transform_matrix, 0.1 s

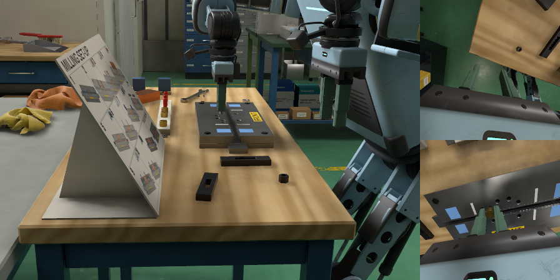R 386 -70 72, 0 -1 -100, -15 -99 1, 18. L 301 404 162, 0 0 -100, 0 -100 0, 44. Base. Camera 688 1178 375, -20 -93 -30, -98 21 2
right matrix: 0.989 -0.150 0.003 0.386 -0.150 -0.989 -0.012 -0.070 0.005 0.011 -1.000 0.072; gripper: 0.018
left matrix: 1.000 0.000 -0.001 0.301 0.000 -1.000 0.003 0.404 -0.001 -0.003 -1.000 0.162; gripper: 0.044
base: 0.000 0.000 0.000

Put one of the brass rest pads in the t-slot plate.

right matrix: 0.989 -0.150 0.001 0.382 -0.149 -0.989 -0.010 -0.069 0.002 0.010 -1.000 0.063; gripper: 0.000
left matrix: 1.000 0.000 -0.001 0.301 0.000 -1.000 0.003 0.404 -0.001 -0.003 -1.000 0.163
